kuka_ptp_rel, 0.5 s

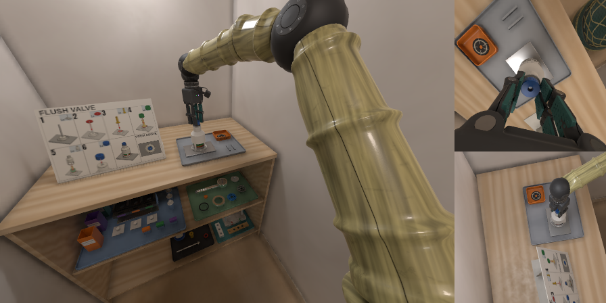R joints 135 -4 36 63 157 78 160, 856 91 176, 0 0 -100, -82 58 0, 32. Torso joints 401. Base. Camera 139 -6 450, 84 -7 -54, -8 -100 0

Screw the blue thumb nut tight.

PTP_REL {A1 -0.37, A2 0.52, A3 1.08, A4 0.08, A5 -1.29, A6 0.10, A7 0.51}
GRIP(43.1)
SET_torso({t1 1.3})
